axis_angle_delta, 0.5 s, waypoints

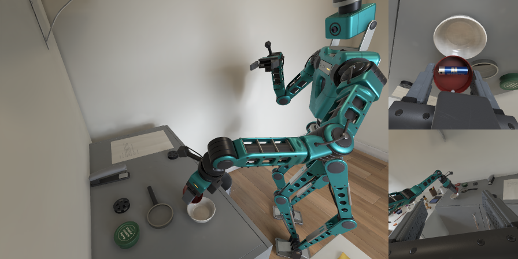R 358 -33 1158, 36 93 -7, 92 -37 -16, 94. L 527 583 884, 40 -16 -90, 36 93 0, 63. Camera 395 963 1327, 27 -83 -48, -95 -30 -3

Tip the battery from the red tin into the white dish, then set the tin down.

right position: 0.0 0.0 0.0
left position: -0.7 0.2 -0.5; rotation: -0.34 -0.94 0.01 20.0; gripper: 5.5
